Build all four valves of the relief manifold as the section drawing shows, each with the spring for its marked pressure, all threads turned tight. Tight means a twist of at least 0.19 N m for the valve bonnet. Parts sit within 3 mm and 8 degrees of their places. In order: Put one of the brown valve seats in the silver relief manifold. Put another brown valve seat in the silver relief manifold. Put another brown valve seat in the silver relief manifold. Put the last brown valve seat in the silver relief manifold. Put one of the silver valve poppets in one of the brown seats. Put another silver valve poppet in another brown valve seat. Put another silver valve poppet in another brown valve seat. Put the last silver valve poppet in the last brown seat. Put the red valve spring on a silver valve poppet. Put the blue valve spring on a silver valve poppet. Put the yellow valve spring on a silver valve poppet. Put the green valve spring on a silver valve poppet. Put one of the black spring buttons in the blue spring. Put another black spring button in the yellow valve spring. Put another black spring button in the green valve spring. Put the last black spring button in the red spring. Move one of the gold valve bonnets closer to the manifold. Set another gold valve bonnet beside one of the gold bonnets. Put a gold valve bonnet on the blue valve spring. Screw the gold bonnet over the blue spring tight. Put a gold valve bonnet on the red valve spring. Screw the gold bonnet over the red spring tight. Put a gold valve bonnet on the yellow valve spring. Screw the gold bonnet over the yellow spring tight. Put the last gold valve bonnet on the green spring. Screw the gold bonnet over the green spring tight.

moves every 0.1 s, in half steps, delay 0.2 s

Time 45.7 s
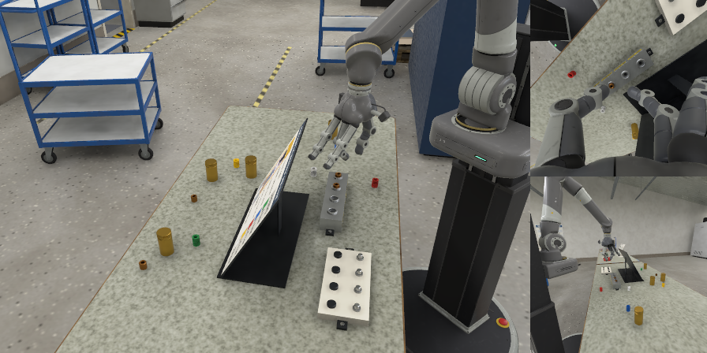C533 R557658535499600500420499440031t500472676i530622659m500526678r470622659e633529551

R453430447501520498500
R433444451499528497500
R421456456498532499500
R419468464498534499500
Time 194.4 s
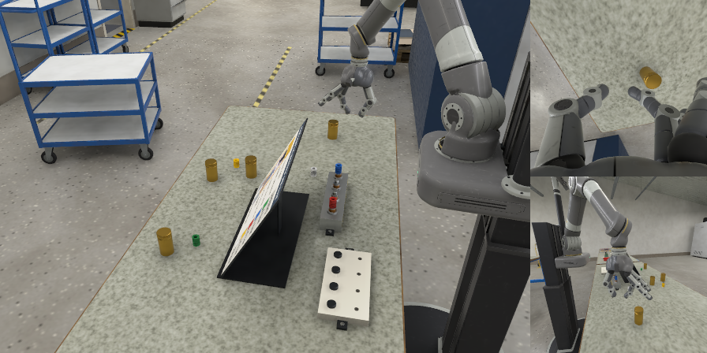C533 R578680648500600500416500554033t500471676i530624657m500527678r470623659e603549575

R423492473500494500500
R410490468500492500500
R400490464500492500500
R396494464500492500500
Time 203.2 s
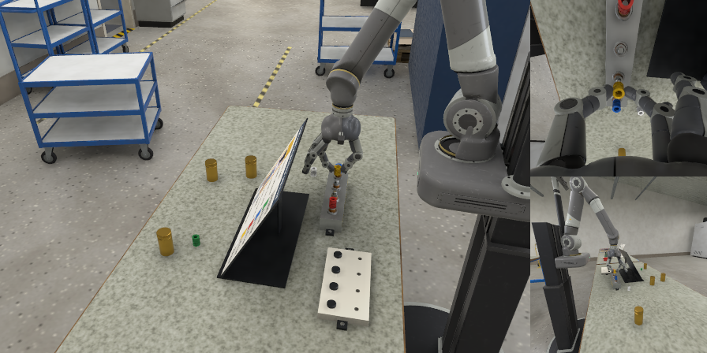C533 R550684554500600500402500519016t500479676i530595677m500518678r470595677e601532533

R500514500
R500512500
R500512500
R500514500
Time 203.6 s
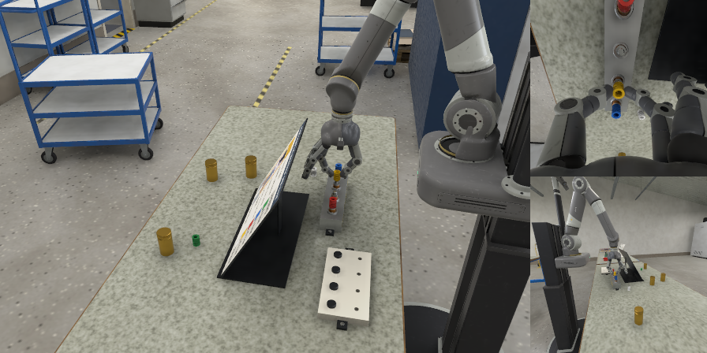C533 R550688553499600500402500519016t500479676i530595677m500518678r470595677e597534535

R500514500
R500508500
hold
hold
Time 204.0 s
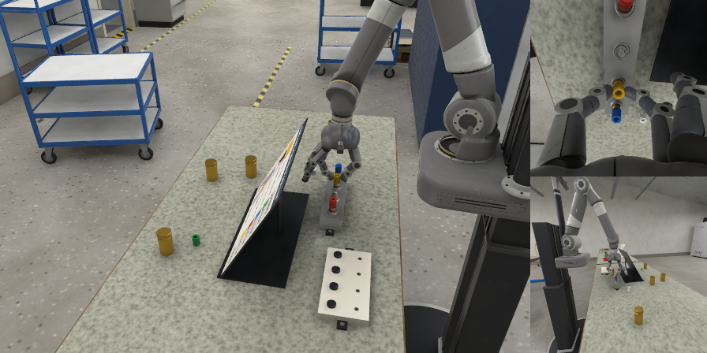C533 R550691553500600500402500519016t500479676i530595677m500518678r470595677e594535537

Rt500504499m500494498
Rt500499500m500499500
Rt500498500m500501500
Rt500497500m500503500
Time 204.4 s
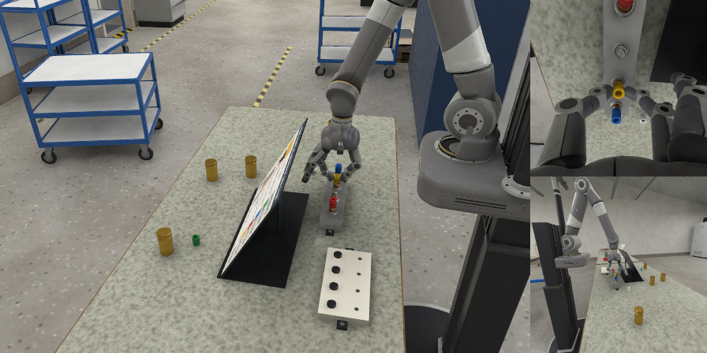C533 R550692553499600500402499519016t500479676i530595677m500518678r470595677e594535537

Rt500496500m500504500
Rt500493500i500509496m500507500r500509496
Ri500517491r500517491
Rt500496500i500517490r500517490
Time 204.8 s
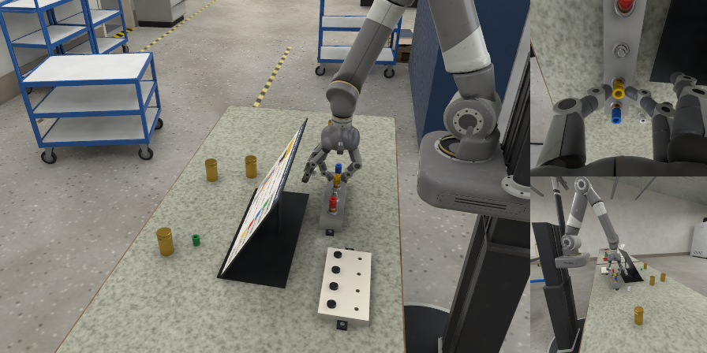C533 R550692553499600500402499519022t500476676i530595677m500521678r470595677e594535537

Ri500514491r500512492
Ri500512491r500514489
R500492500i500512490r500510492
R500480500r500509492
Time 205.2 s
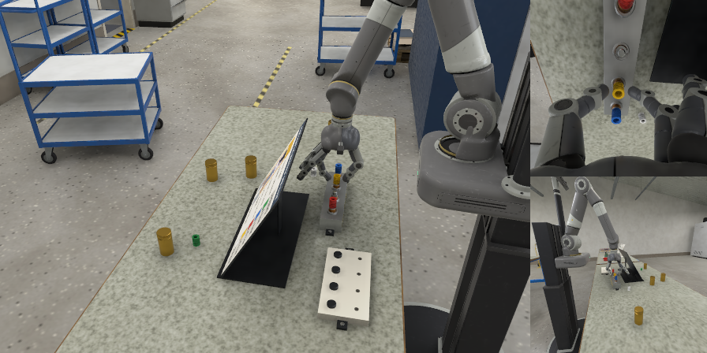C533 R550692553499600500402499519033t500471676i530612667m500527678r470612668e594535537

R502470501i500506495r500505495
R502468504
R504470516
R507474535
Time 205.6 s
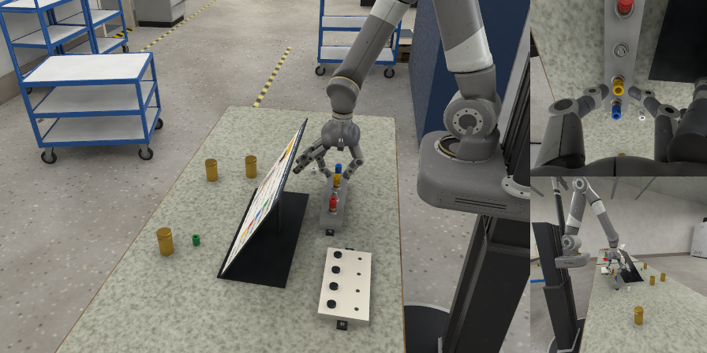C533 R550689553499600500402499519033t500471676i530622659m500527678r470622659e597533535

R509472556500502500500
R505466577500506500500
R490460587500508500500
R469460584501508498500
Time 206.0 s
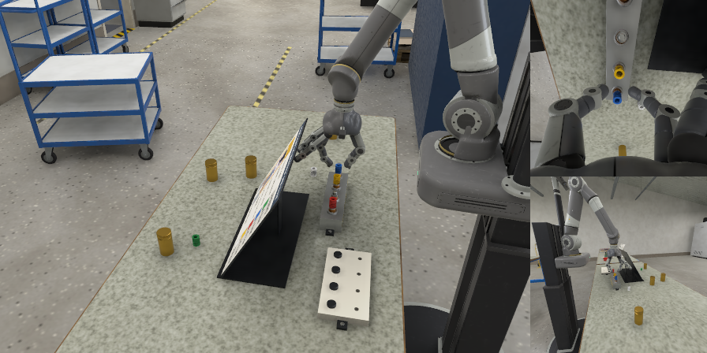C533 R552681561499600500402499520033t500471676i530625657m500527678r470624657e603532534

R444460571501508498500
R423462552501508498500
R410468535500510500500
R403474519500510500500
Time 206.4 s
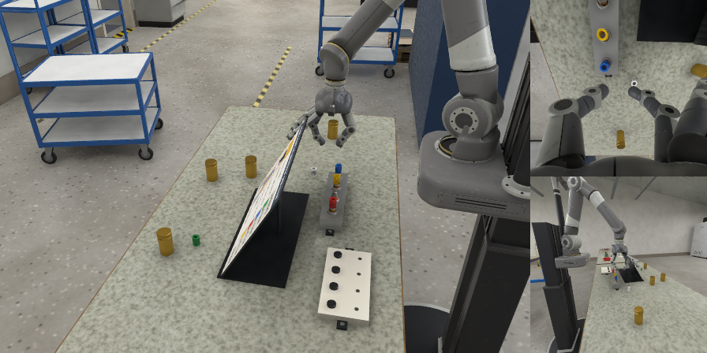C533 R545672579499600500403499525033t500471676i530625657m500527678r470624657e602533538

R398480503500510500500
R398486488502508501500
R399492478502508501500e449526512
R400498469502510501500
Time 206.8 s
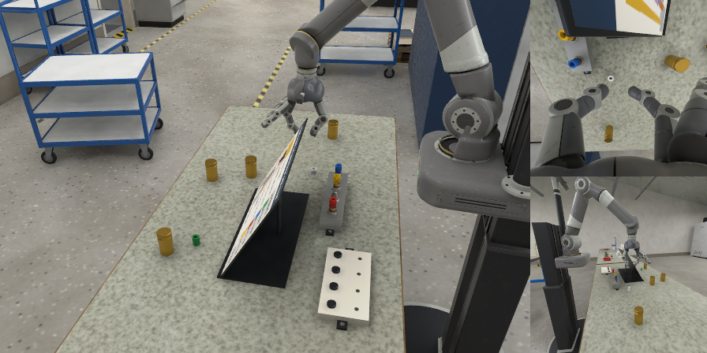C533 R524666583500600499406500533033t500471676i530625657m500527678r470624657e591537543

R405504460501510503500
R408508451501508503500
R413512442500508500500
R418518438500508500500
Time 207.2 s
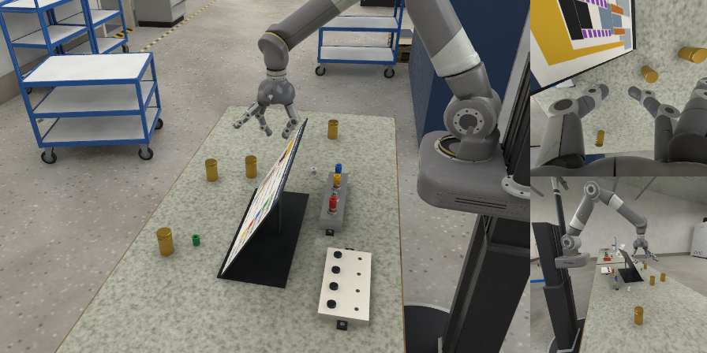C533 R504665578500600500408500539033t500471676i530625657m500527678r470624657e579544544

R424524432501506503500
R430526429501506503500
R435526425499508502500
R437530421499506502500
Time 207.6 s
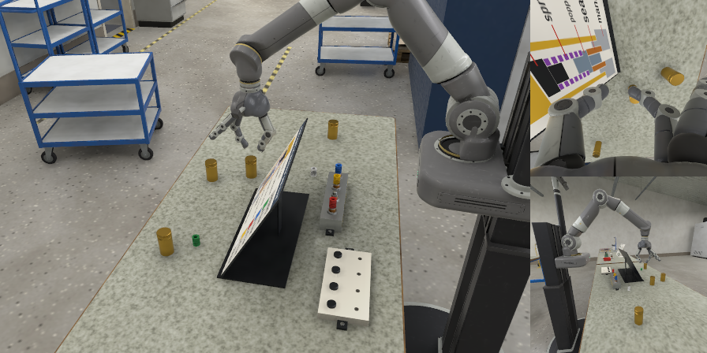C533 R483669563501600500411500545033t500471676i530625657m500527678r470624657e566551540

R440532421501506503500
R444534418501506503500
R447534417499504502500
R448536418499504502500
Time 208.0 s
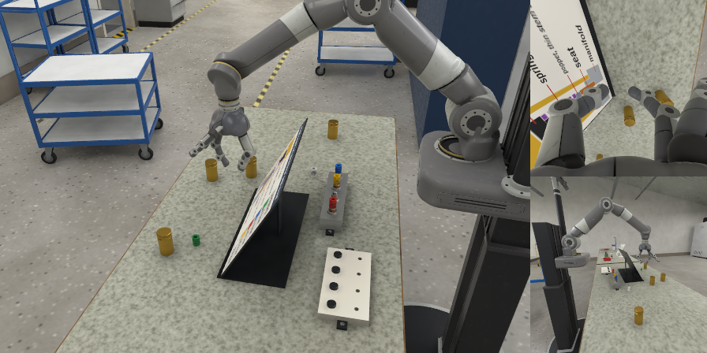C533 R469676545500600500413500550033t500471676i530625657m500527678r470624657e555560534

R449538417499504502500
R452540416500504500500
R454540417
R456538421501502503500
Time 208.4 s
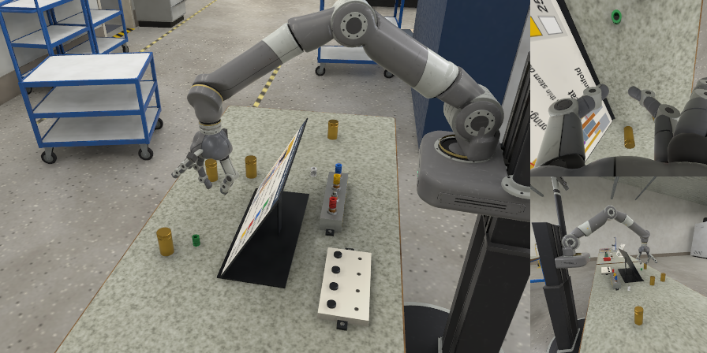C533 R458684527500600500415501553033t500471676i530625657m500527678r470624657e546571525

R464534430
R472528444
R481522461499502502500
R488514477
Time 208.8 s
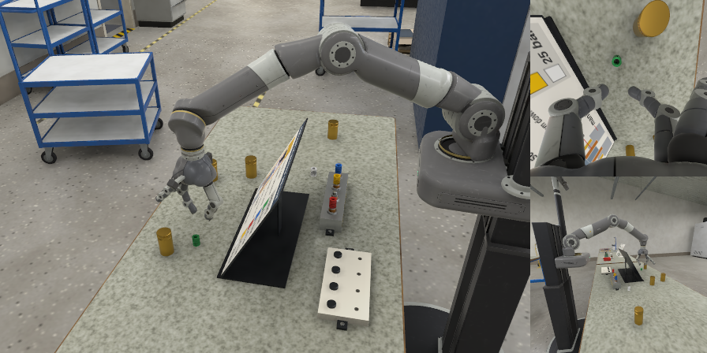C533 R449692509501600500416500555033t500471676i530625657m500527678r470624657e538583516

R494508487
R496506491
hold
hold
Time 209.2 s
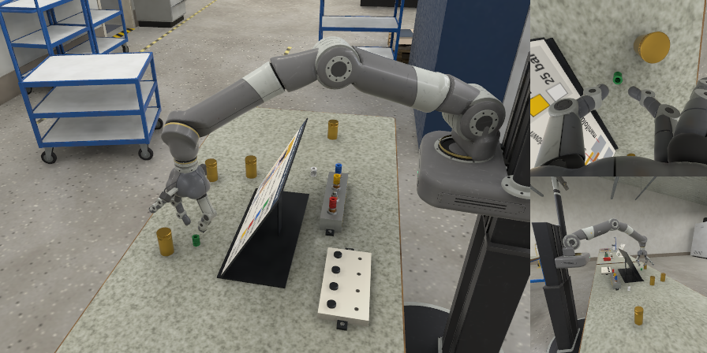C533 R446696503500600500417500555033t500471676i530625657m500527678r470624657e536589512

hold
hold
hold
R500508500
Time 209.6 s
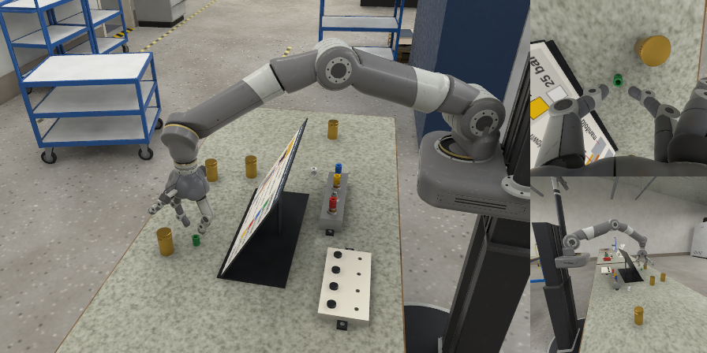C533 R445696502500600500417500555033t500471676i530625657m500527678r470624657e536589512

R500518500
R500528500
R500532500
R503532499
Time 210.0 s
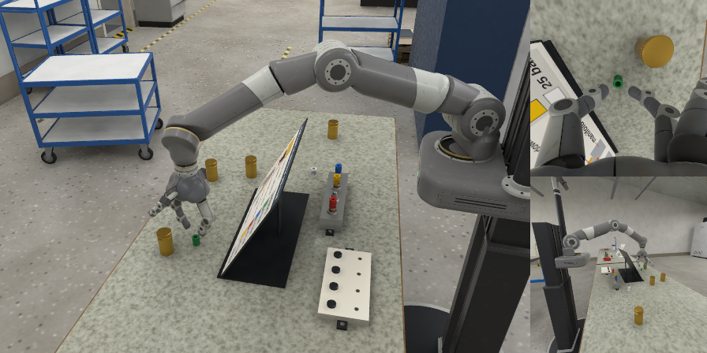C533 R445699502500600500417500555033t500471676i530625657m500527678r470624657e536591512

R502528501
R500522500
R500516500
R500508500
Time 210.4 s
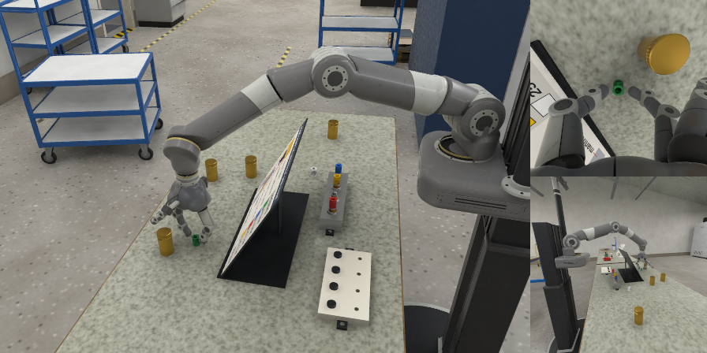C533 R445706502500600500417500555033t500471676i530625657m500527678r470624657e534594512

R500504500
hold
hold
hold
